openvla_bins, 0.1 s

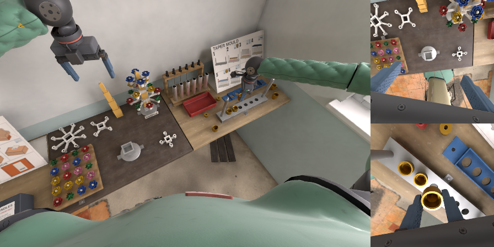R 330 -162 929, 0 52 85, 16 -84 52, 35. L -311 -164 540, 0 52 85, 99 -10 6, 110. Base. Camera 841, 0 -52 -85

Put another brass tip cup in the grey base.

131 135 139 128 128 128 0 128 128 128 128 128 128 255 128 128 128
